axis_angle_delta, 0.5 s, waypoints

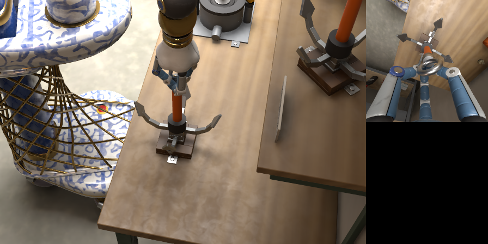R 312 -458 222, 0 -1 -100, 92 -40 0, 0, tips 0 -10 143, 3 2 140, -7 -3 139. Base. Camera 223 -1198 1127, 8 58 -81, 99 -13 0

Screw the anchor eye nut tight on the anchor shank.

position: 0.0 0.0 0.0; rotation: -0.08 -0.02 1.00 0.1; gripper: 3.5; thumb: 0.0 -2.2 0.3; index: 2.4 1.4 0.6; middle: -2.1 1.7 0.7
base: 0.0 0.0 0.0
